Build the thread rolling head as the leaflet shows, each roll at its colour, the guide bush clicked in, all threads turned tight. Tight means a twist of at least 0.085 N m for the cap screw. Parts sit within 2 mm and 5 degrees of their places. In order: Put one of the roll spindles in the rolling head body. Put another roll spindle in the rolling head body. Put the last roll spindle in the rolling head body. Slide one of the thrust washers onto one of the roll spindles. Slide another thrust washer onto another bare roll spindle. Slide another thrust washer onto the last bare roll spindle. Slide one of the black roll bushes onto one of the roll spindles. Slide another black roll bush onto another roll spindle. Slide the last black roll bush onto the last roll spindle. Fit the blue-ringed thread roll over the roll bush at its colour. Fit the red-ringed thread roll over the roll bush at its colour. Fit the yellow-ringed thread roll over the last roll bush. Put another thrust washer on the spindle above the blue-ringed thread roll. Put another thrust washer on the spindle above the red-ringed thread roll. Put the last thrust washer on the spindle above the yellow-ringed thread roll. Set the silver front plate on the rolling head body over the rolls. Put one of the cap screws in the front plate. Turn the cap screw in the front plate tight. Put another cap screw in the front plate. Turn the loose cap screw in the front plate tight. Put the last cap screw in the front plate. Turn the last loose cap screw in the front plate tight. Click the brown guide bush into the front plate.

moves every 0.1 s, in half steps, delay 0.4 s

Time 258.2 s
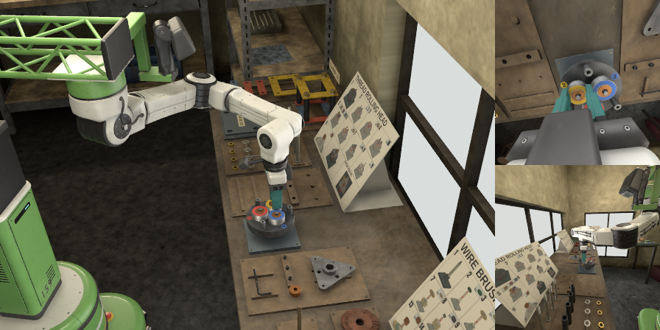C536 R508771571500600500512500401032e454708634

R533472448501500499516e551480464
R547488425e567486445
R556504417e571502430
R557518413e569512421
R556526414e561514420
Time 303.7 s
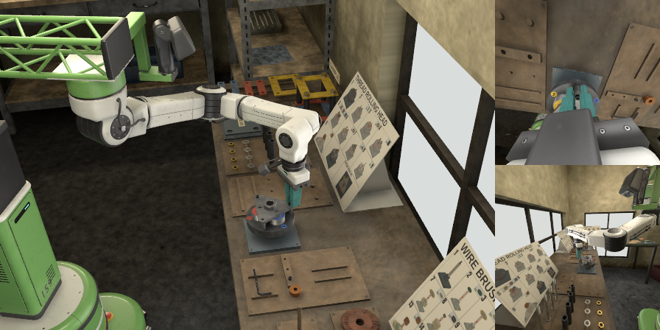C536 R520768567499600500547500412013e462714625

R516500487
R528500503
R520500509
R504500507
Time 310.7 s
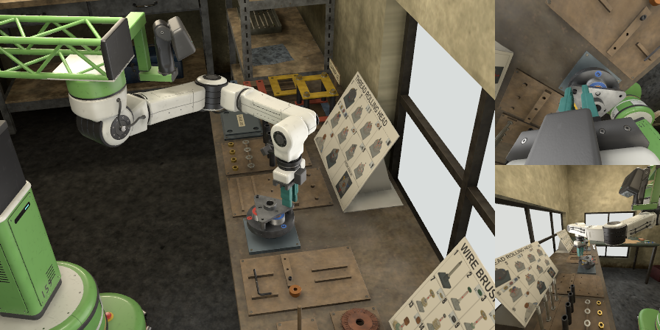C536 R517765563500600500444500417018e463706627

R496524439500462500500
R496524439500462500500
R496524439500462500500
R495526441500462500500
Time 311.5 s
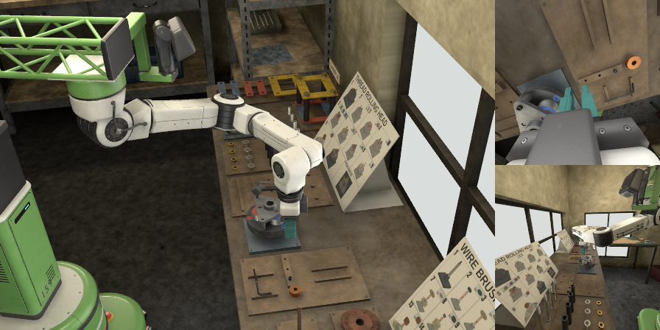C536 R516772537500600501495501400018e475714610

R496530445500464500500
R498528449499468499500
R497524460499480499500
R497518472
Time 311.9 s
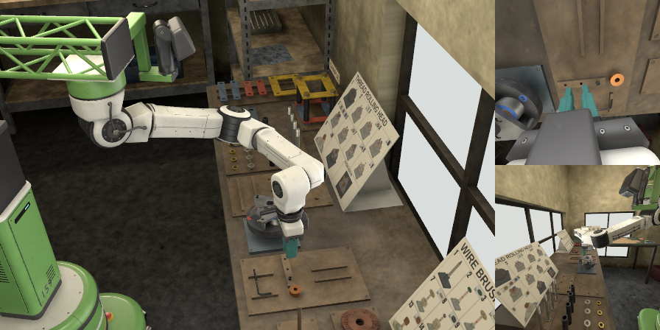C536 R515779525500600500523500403018e479719600

R499510484
hold
hold
hold
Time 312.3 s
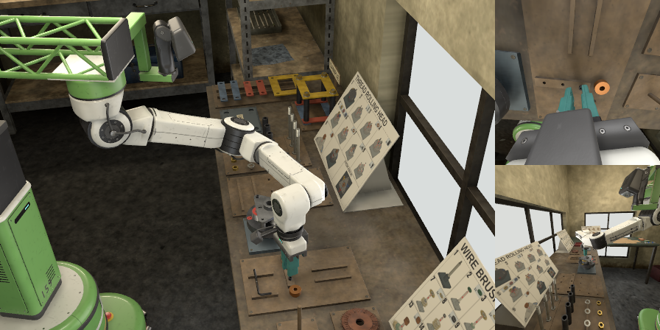C536 R514784515500600500541500409018e481724592

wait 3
R500512500
R500524500
R500524500
R500514500
hold
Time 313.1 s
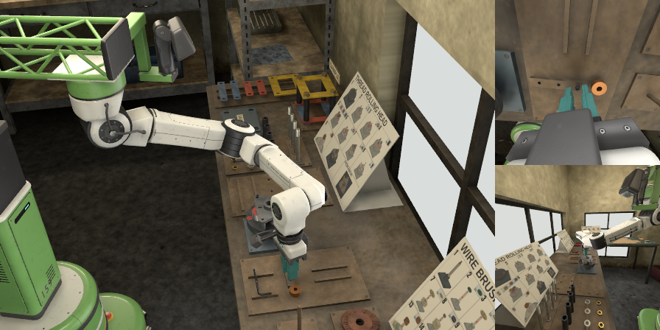C536 R514785514500600500540500409018e481725590

hold
R500500500500500500482
hold
hold
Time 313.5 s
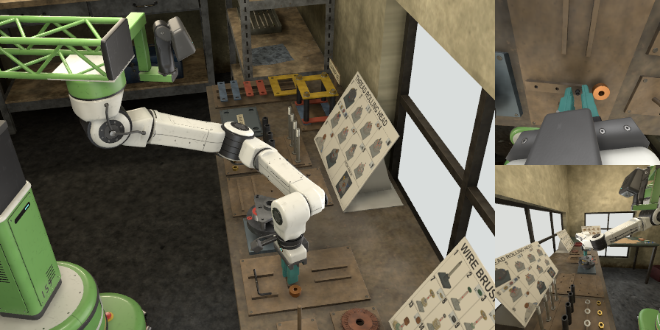C536 R514789514500600500540500409018e480727590

hold
hold
hold
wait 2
R500496500
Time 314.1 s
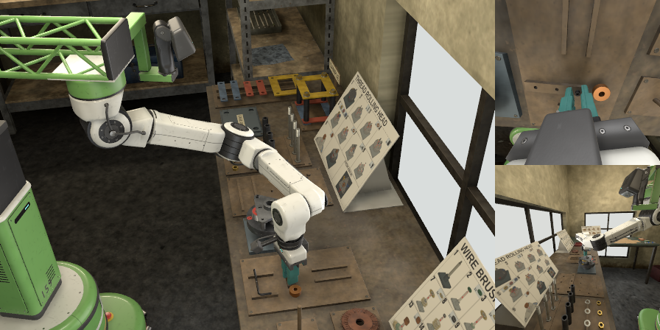C536 R514790514500600500540500409012e480727589

R500486500
R499470501
R499450504e510472507
R494434511e510464516
R483430534e500466537
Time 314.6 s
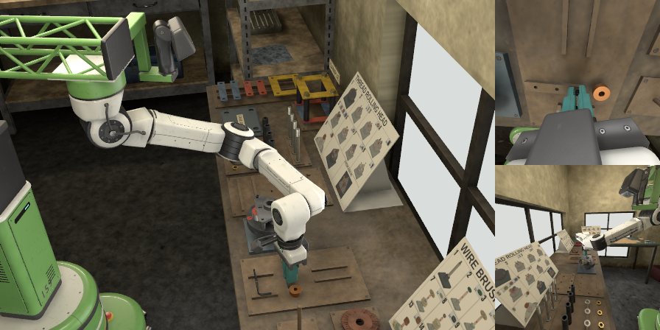C536 R514789514500600500540500409009e480727589

R471436559
R465444576
R461452583
R460460587
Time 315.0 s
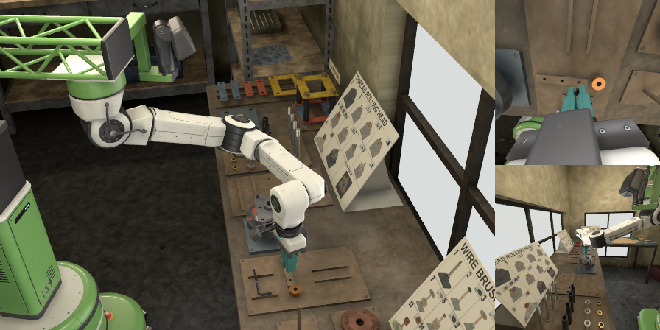C536 R513778516501600500540500408009e482722591

R460466587e451484579
R463474585e451474576
R465484576e454460570
R476496555e464472549
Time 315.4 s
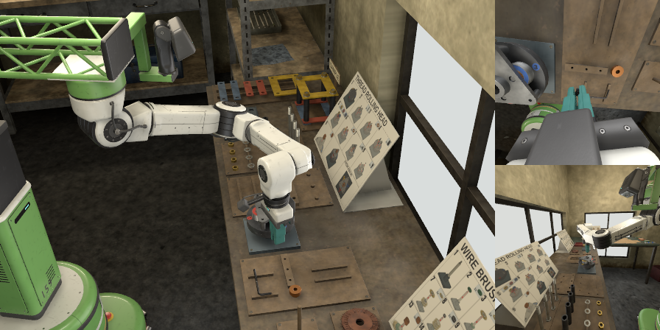C536 R506767532501600499540499409009e476718606

R484504532e476486530
R493506513e490500510
hold
R500500500
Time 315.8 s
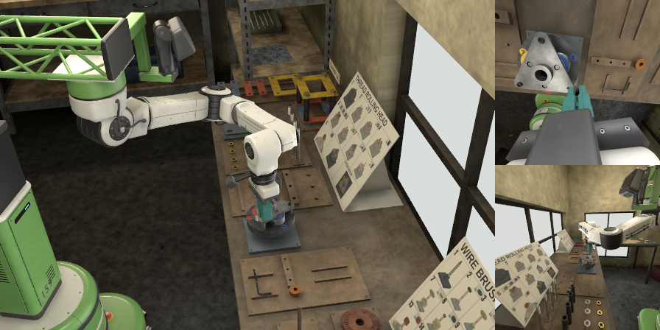C536 R499763548501600500540500409009e466713622

hold
hold
hold
hold
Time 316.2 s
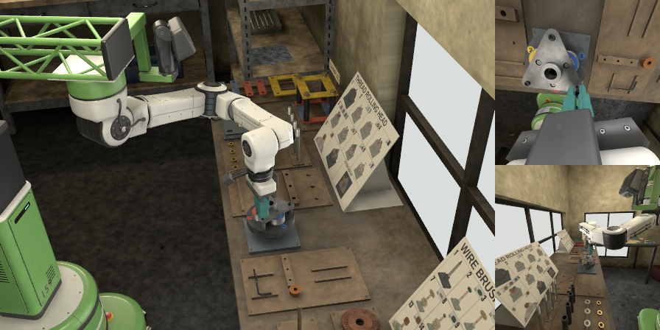C536 R497764551500600500540500408009e463712626

R500500500
R499504501
R500506503
R500510500
R500510500
R500512500
R500510500
R500508500
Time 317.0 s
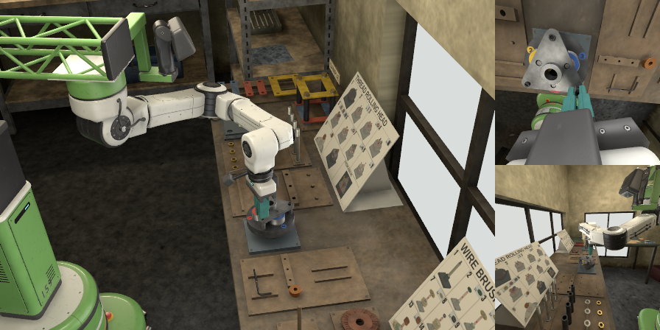C536 R498765551500600500540500409009e462712626

hold
hold
R500502500501544501500
R500502500501588501500e508476500
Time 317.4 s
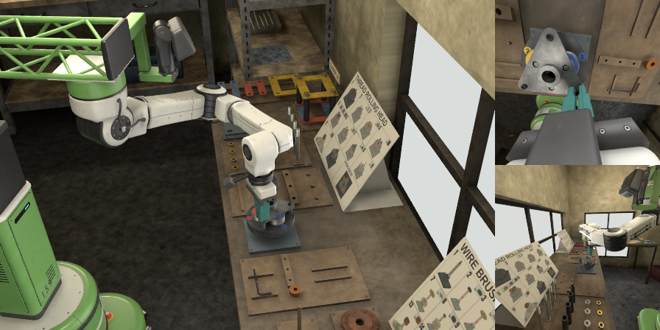C536 R498767551500600500540500409009e462714626

R499502501500610500500
R499502501500604500510
R499502501501568499504e504482501
hold
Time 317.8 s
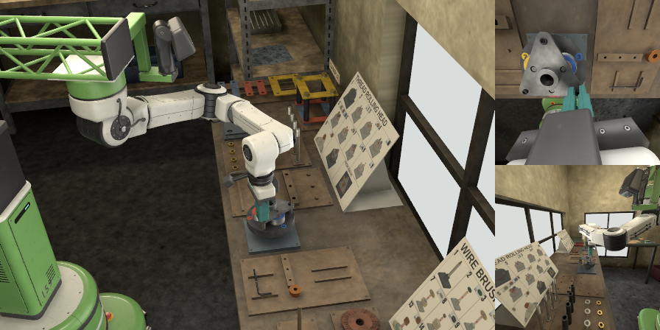C536 R498767551500600500521500402009e462713626

R499502501500506500500
hold
hold
R501498499
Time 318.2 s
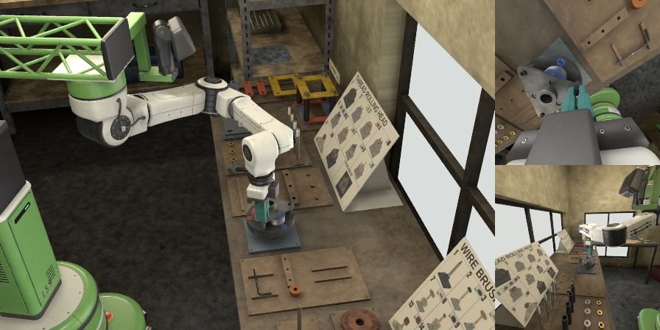C536 R498767551500600500464500407009e463709626

R511502494
R520504492500498500500
R520504500500484500500
R511500514500472500500
R481498521500478500500
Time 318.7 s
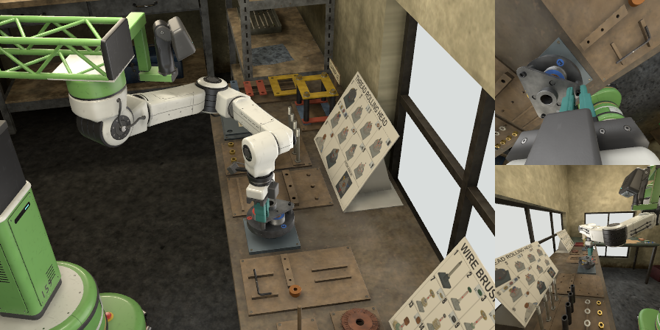C536 R497767551500600500463500407013e463708627

R456498521503488500500e474498525
R456500504503482500500e487500513
R483500483503472500500
R520500478501478501500
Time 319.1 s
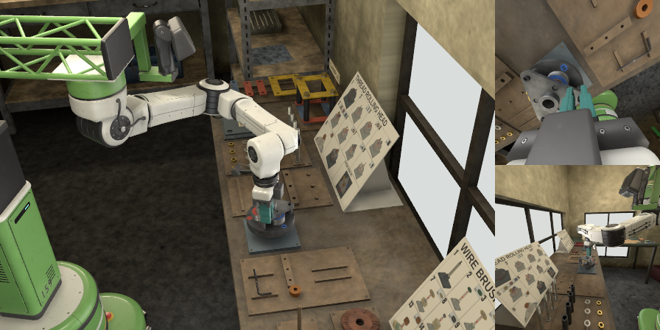C536 R501768551500600499472499404014e464710625

R547498488500490500500
R540498506499484499500
R514498523499474499500
R474500522500478500500
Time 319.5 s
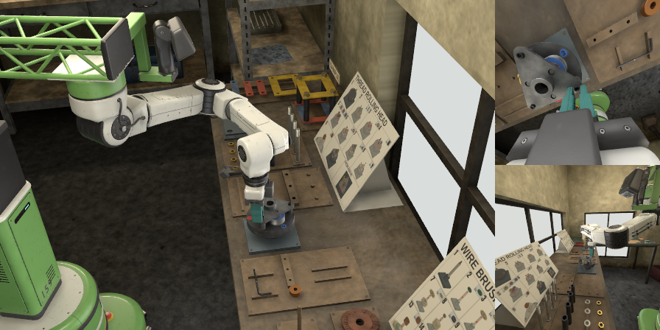C536 R494768551500600500486500401013e462711627

R450500510501488501500e479502518
R458500491503484500500
R487500479503474500500
R526500483501480501500
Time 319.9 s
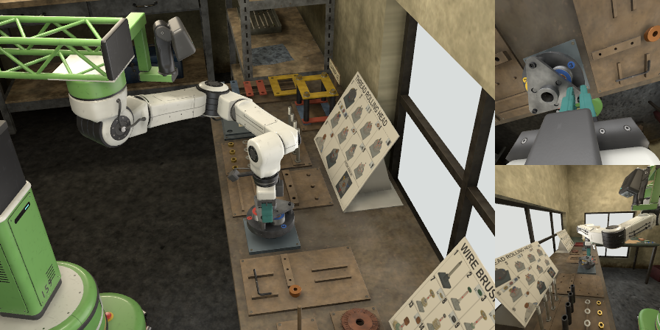C536 R501768552500600499500499400014e463711626

R548498500500490500500
R537498517499484499500
R507498524499474499500
R472498514500478500500e480506517
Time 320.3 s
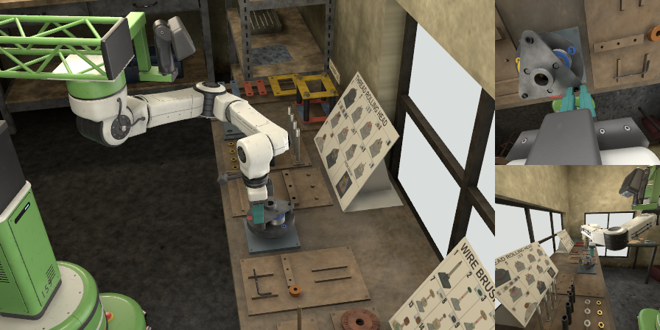C536 R494768550501600500514500401013e462713626

R451498495501488501500e489506508
R463500480501484501500e504506493
R493500476501474501500
R528500492501480501500
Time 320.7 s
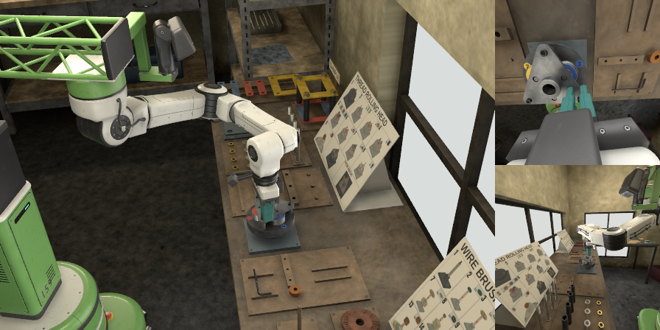C536 R501768553500600500528500404014e462713626

R547500513500492500500
R532500524499496499500
R503498525499496499500
R469498505499496499500
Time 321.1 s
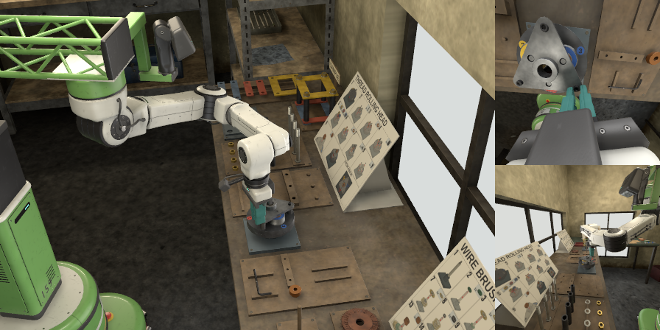C536 R495768549500600500541500409013e462715625

R452500485
R465500476e510500490
R493500476
R528500495
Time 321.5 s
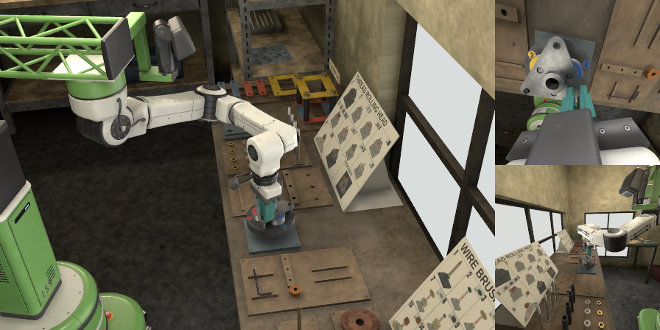C536 R500768553500600500547499412015e461715626

R547500516
R535498527
R504498524
R469498505
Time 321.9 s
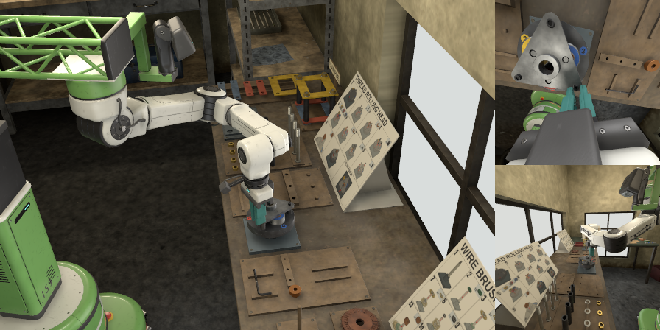C536 R495768549500600500547500412014e462715625

R451500484
R465500476
R495500477
R528500495e520488486
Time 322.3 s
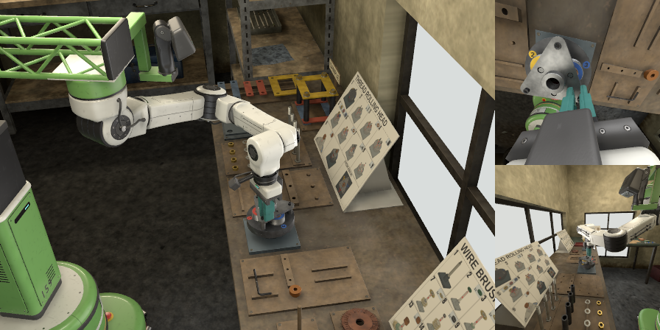C536 R500768553500600500547500412014e461715626

R547500516
R535500527
R504498524
R469498505
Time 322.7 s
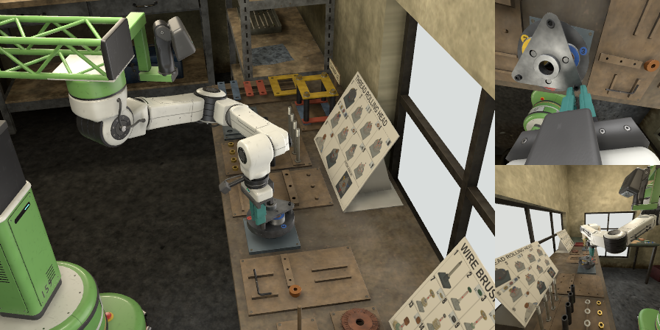C536 R495768549500600500547500412013e462716625

R451498484
R463500474
R495500477
R528500495
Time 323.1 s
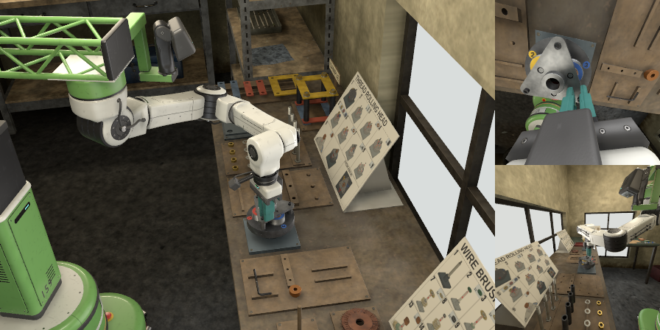C536 R500768553500600500547500412014e461715626

R547498516
R534498526e494486511
R504498524
R470498507
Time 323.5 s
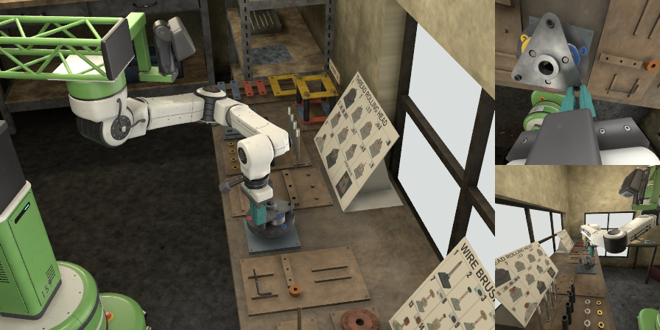C536 R495768549500600500547500412014e462716625

R451500487
R458500488
R477500500
R490500507503500503500
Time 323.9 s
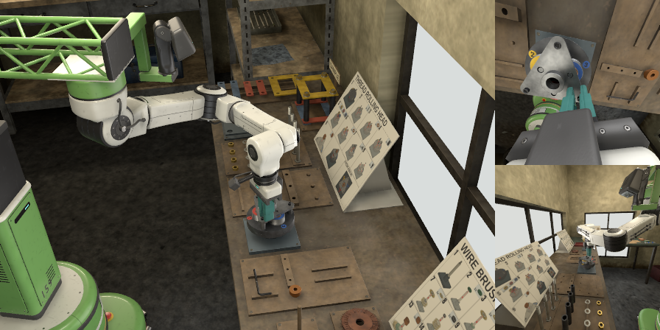C536 R500768553500600500547500412014e461714626

R494500508
hold
hold
R503500500
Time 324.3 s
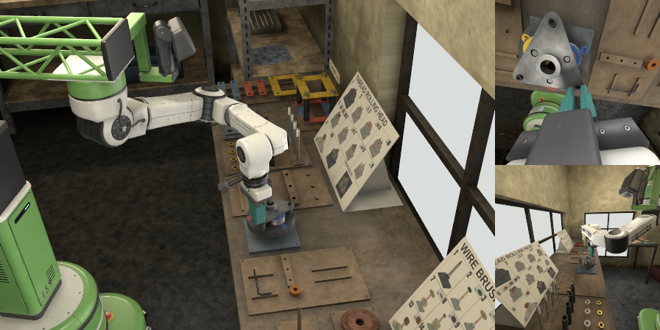C536 R494768550501600499547498412015e460716626

R511500489
R531500495
R547500513
R539500526
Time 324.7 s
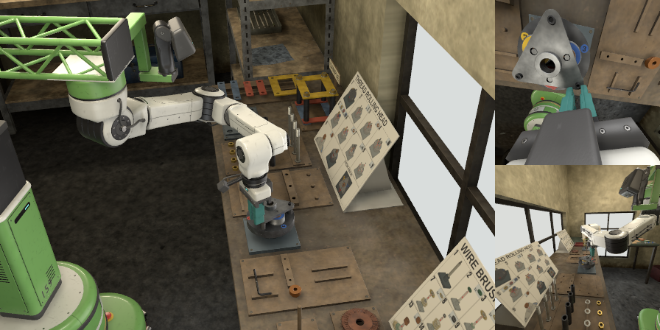C536 R493768550500600498546498411014e460716626

R513498527
R479498513e483496517
R453498490e490500510
R456500476
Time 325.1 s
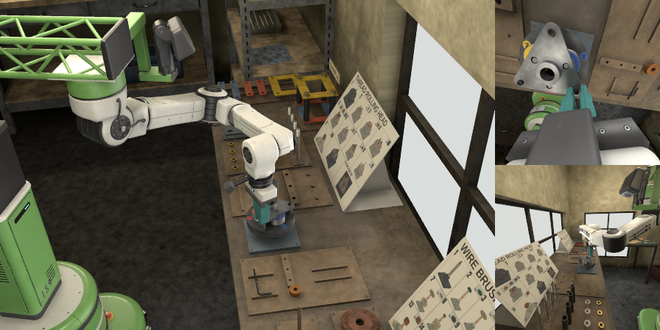C536 R498768551499600500547501412014e463716625

R483500474
R510500485
R527500502
R524500510
